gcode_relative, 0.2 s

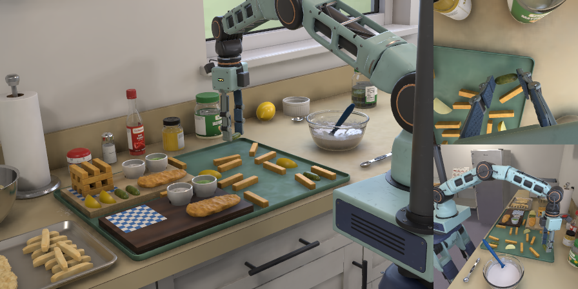R 703 -9 60, 0 0 -100, 45 -89 0, 51. Base. Camera -625 803 541, 82 -47 -32, -51 -86 -6

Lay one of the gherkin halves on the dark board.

G91 G1 X-27.7 Y29.7 Z17.6 A0.1 B-0.1 C4.9 S48.5
